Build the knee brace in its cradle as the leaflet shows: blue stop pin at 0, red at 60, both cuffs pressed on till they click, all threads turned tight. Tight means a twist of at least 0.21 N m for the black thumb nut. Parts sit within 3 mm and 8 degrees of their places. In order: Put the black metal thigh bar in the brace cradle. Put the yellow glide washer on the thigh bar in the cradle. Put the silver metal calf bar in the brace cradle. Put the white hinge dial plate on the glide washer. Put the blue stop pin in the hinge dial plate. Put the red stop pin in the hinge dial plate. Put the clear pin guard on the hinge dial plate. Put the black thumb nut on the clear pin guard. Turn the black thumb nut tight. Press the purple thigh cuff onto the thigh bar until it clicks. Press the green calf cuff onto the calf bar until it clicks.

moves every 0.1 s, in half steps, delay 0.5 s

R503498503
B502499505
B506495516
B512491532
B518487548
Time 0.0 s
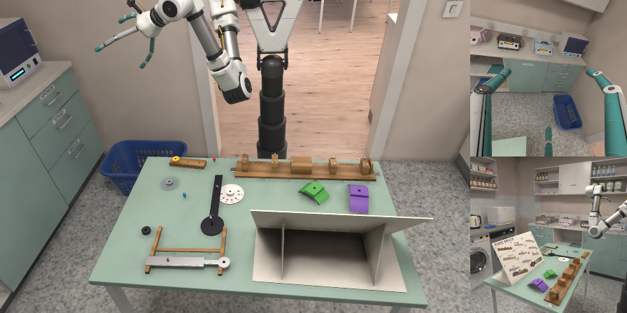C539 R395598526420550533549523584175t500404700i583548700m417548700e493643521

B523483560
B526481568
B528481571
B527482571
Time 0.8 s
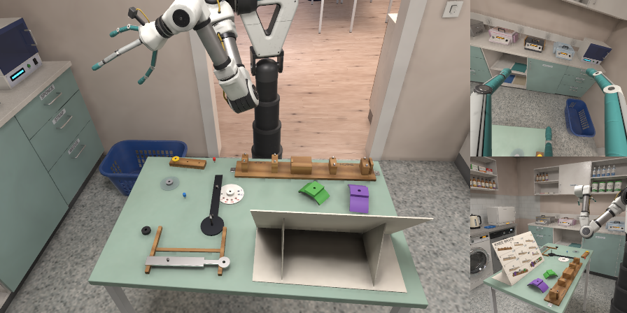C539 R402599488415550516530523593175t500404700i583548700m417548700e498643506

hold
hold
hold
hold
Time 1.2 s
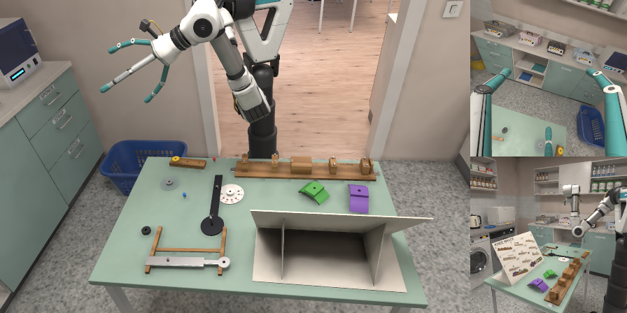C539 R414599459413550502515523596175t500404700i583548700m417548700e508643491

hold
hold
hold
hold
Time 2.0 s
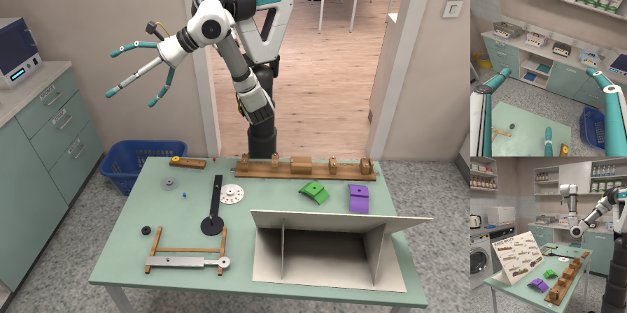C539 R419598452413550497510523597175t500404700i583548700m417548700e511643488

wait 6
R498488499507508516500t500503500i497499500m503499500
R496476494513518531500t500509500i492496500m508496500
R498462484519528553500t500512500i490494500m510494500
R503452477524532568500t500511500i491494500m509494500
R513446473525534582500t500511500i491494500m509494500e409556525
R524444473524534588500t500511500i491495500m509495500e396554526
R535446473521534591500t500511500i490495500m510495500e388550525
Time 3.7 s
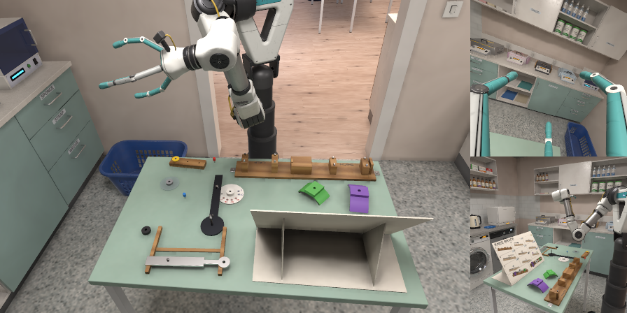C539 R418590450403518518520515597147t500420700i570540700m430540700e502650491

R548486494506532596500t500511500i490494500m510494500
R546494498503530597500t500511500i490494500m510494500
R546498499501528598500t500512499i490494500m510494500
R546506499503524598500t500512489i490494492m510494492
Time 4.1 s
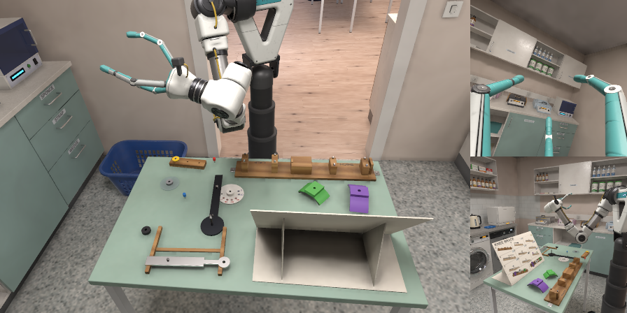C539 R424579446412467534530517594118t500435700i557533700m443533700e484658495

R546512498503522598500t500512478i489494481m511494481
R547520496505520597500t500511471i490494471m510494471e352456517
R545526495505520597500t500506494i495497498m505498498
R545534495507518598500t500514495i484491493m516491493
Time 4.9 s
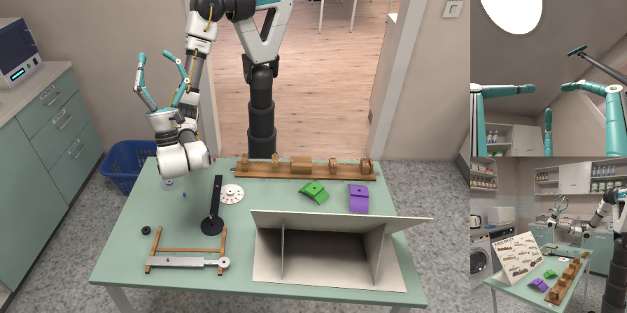C539 R443573444490412546527542587057t500465682i530517686m470517686e441656501

R532568500496510600500t500491500i511506498m489507498
R524574505491506600500t500485503i518510502m482510502e404378497
R512578507489504599500
R498580510487500599500i503502500m496502500
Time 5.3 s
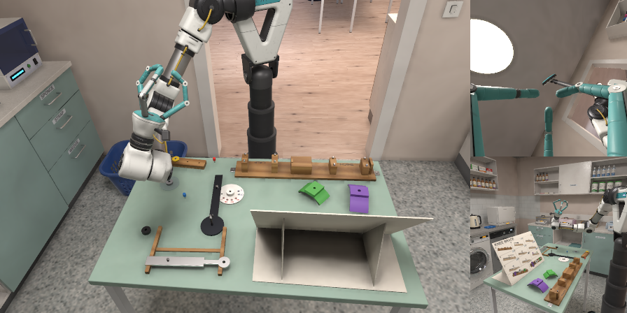C539 R455581442547421540508549587035t500474669i520512670m480512670e419646505

R485580509486498596500
R476570510489496584500
R475554509490496567500
R480534507492496544500
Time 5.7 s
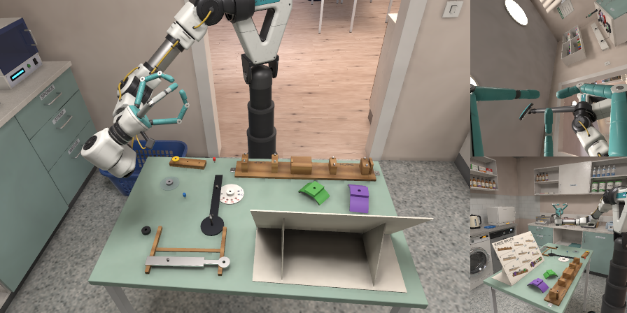C539 R463594441583458536487548587039t500473667i522513668m478513668e402630506

hold
hold
hold
hold
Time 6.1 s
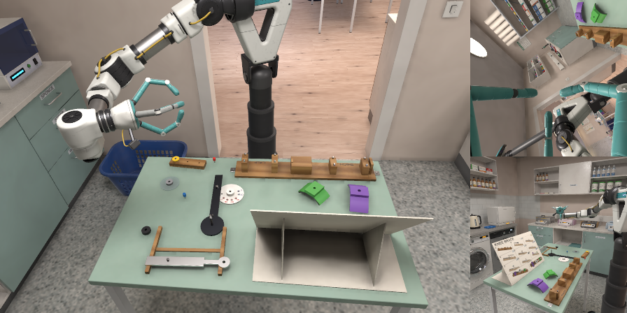C539 R463608442593501537466541584046t500471668i525515668m474515668e391610506

hold
hold
hold
R505494509
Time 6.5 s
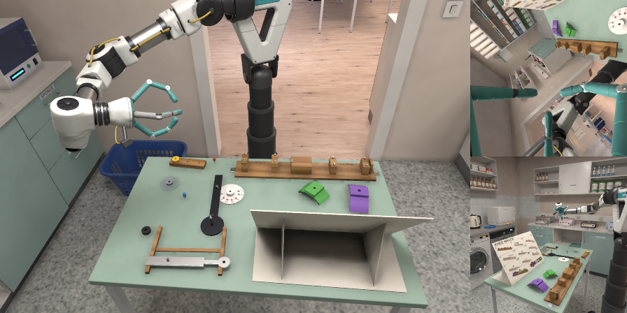C539 R459616443589524539455534582046t500471668i525515668m474515668e389602505

hold
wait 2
R502496505
hold
hold
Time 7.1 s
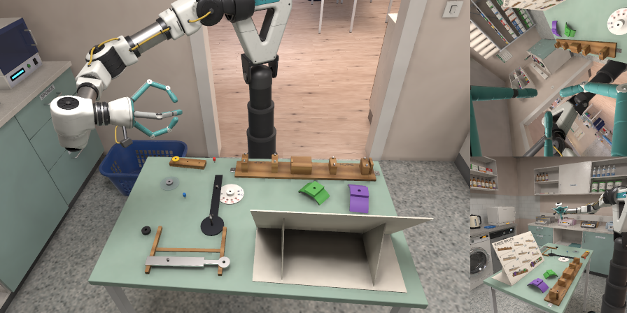C539 R459616443589525539455534582046t500471668i525515668m474515668e389602505

hold
R504500506499500502500
R510506506500500504500
R518514508499498508500
R528526510498494514500
R538538513496492520500
R547550517493490527500
R553562519490488530500e507488479
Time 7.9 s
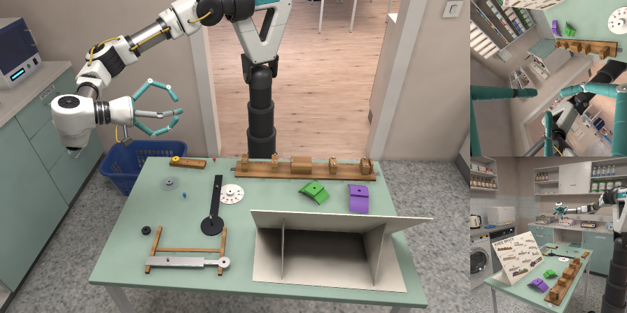C539 R460616443589525539455534582046t500471668i525515668m474515668e388602506

R555572523487486536500e509486473
R553582524484484539500e509484473
R549588527480482544500e511486474
R543594526475480546500e511484474
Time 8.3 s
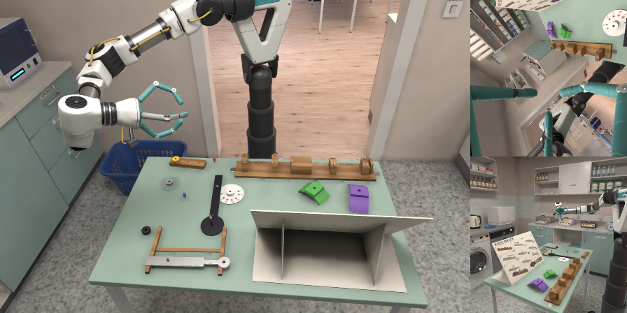C539 R463620444586531541450531581046t500471668i525515668m474515668e389602504

R535596525471478549500e507476477
R525600523467478549500e508474475
R516598519463478548500e504470480
R505594515459476546500e502468484
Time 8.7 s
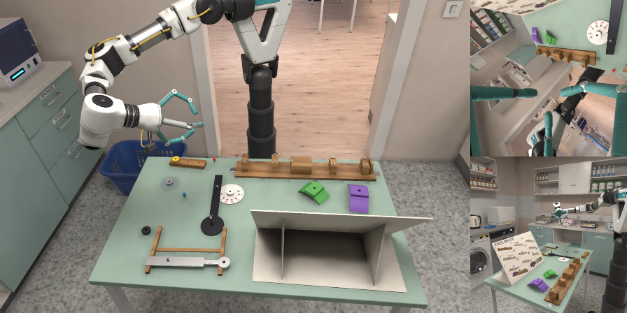C539 R470630447577545544441527576046t500471668i525515668m474515668e390600501

R496588509456474543500e502466486
R488580504453472541500e501464487
R484574498452472537500e499466491
R480564492451472534500e499466493
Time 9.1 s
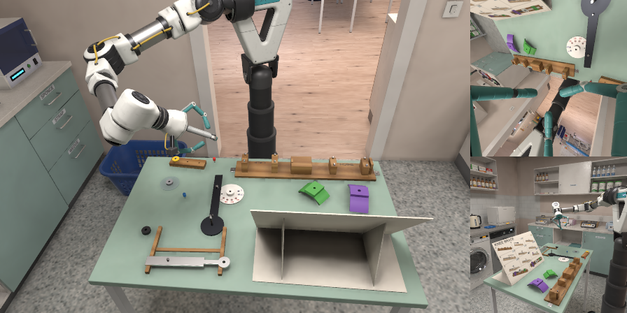C539 R475649450555571544425518564046t500471668i525515668m474515668e392597496

R480554490453472530500e498466495
R482542486454472527500e496472498
R485534485457472521500e495472502
R489526485458472517500e491474507
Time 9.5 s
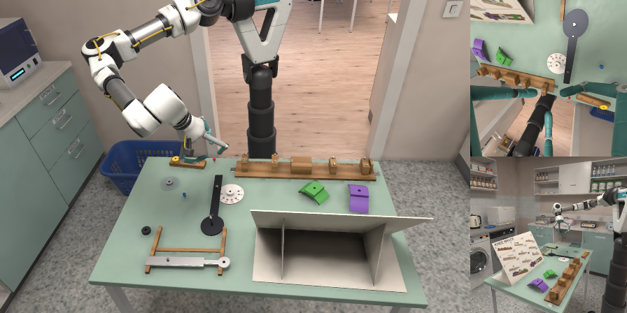C539 R474666451530590532414511550046t500471668i525515668m474515668e392592493

R493520486462472513500e492478508
R496512488465474512500e492480508
R499508491470476509500e492482508
R503504493474480506500e492482508
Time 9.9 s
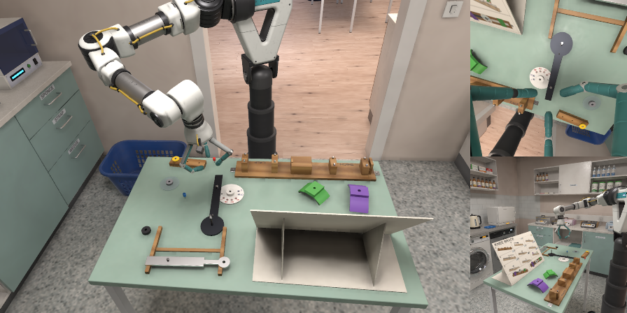C539 R469676448509599511406505534046t500471668i525515668m474515668e393587492

R504502495479482504500e495484507
R504500495483486504500
R503498499488490502500
R504498500491494501500
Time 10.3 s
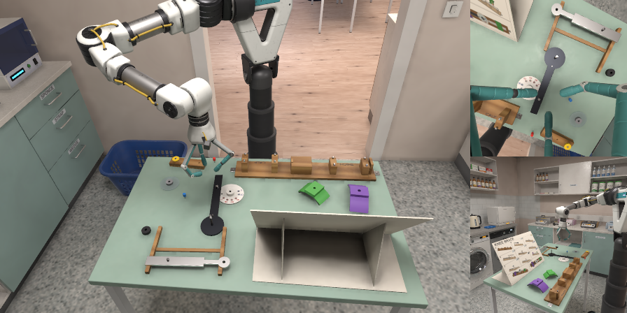C539 R467680444501600493402503520046t500471668i525515668m474515668e392584492

R504498502
hold
R501498503
hold
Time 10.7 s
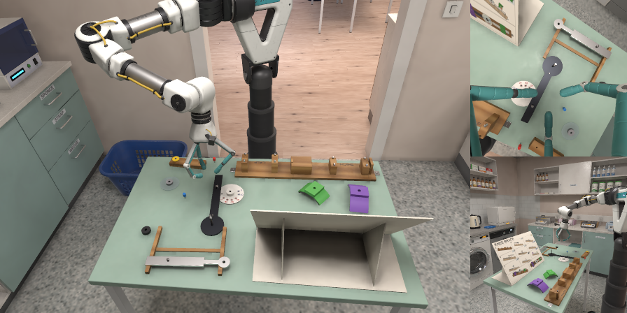C539 R467681441499597478400501508046t500471668i525515668m474515668e391581493

hold
hold
hold
hold
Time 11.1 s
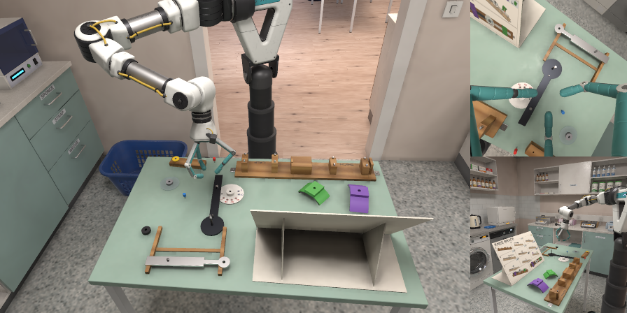C539 R467681441499597474400501505046t500471668i525515668m474515668e391581493

R499498502
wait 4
R502516501504500502500
R503538497508500501500
R503574493520500499500
R503602488527500498500
R503622486533500498500
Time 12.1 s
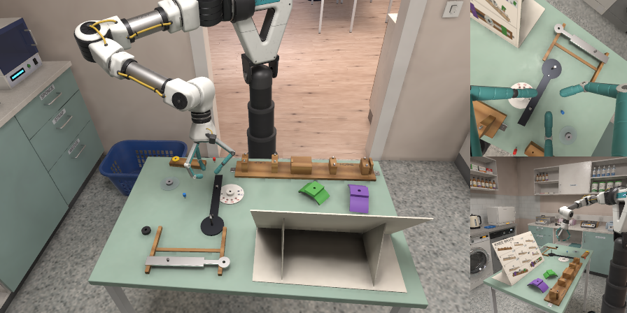C539 R467682441499597474400501505046t500471668i525515668m474515668e391581493

R503628486533500498500
R503614488526500500500e551544450
R501592492518500499500e541534463
R501558498
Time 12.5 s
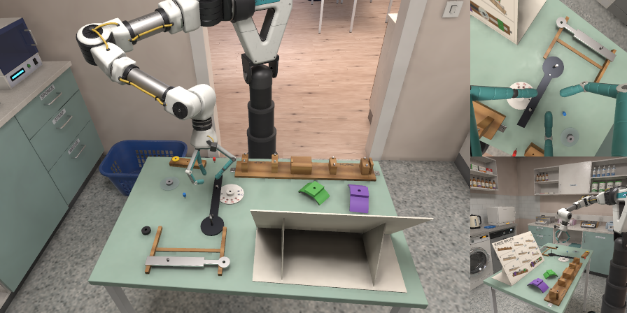C539 R467687440499598478400500505046t500471668i525515668m474515668e393583491

hold
R501508503
hold
hold
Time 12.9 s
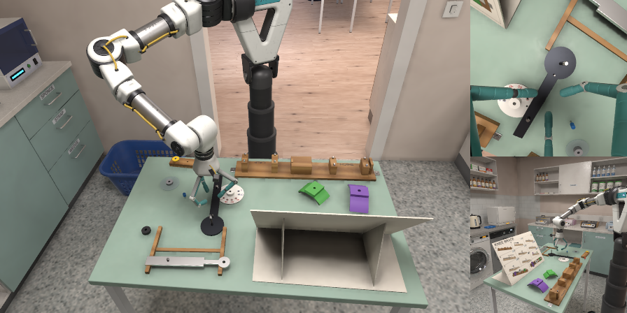C539 R467709439500600497400500505046t500471668i525515668m474515668e401590482

hold
hold
hold
hold
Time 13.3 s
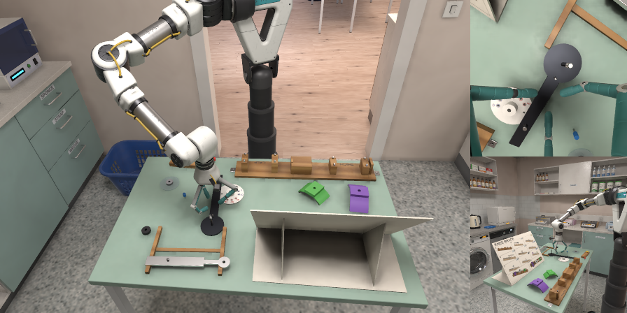C539 R467714438500600500400500505046t500471668i525515668m474515668e404593479

R501514503
R500530504
R500542504502498501500
R500544504
R501538503
R500532504
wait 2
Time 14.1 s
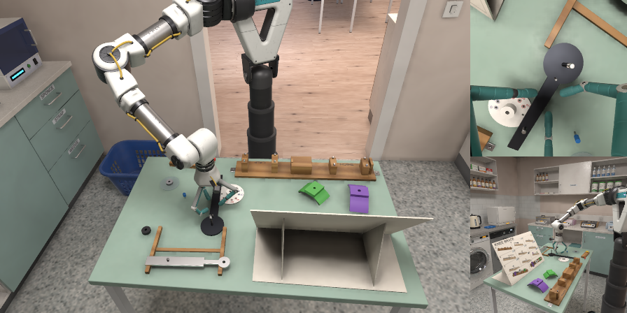C539 R467717439500600500400500505046t500471668i525515668m474515668e405593478

Ri501500500
R501504503499500502500t500498501
Ri502499500
Rm501500500
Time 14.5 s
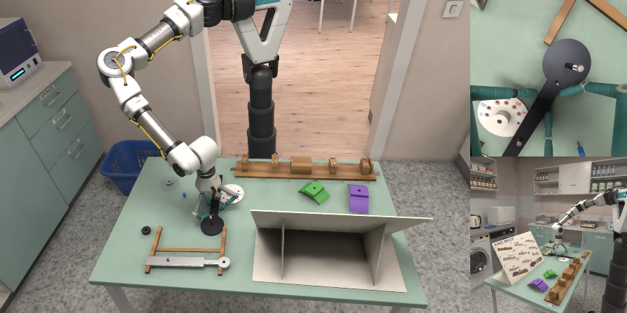C539 R467723439500600501400500504046t500471668i525515668m474515668e407597477

Ri502499501
Rt500497502
Rt500502502i498498501m503498501
Rt500503501i496498500m504497500
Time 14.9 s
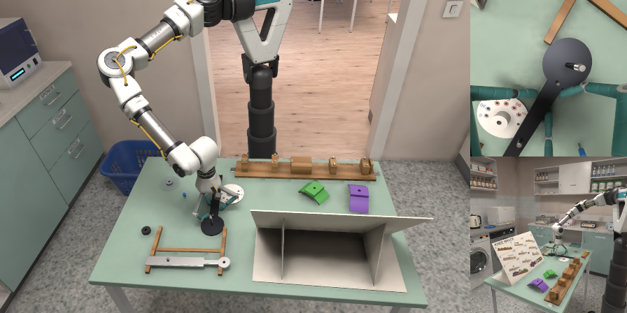C539 R467723439500600500400500504046t500471667i525515667m474515667e407597477

Rt500504501m504497500
Rt500500501i500499500m500499500
Rt500502499i497498498m503498498
Rt500505498i494495497m506496497
R497504503t500507497i492494496m508495496
hold
